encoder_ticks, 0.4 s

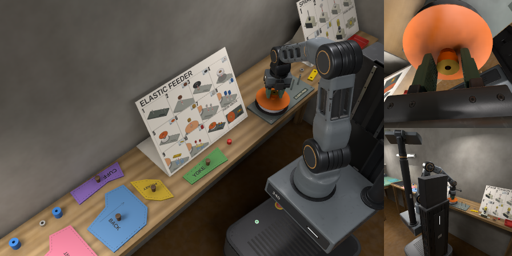R joints 111 11 119 0 49 13, -72 -351 881, 0 0 -100, -83 56 0, 38. Torso joints 398. Base. Camera 826 333 1906, -39 -53 -75, -81 58 0
3307,2177,3407,2049,2609,2200,38,398,0,0,2048

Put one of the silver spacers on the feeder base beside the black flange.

3324,2151,3364,2047,2672,2202,34,398,0,0,2048
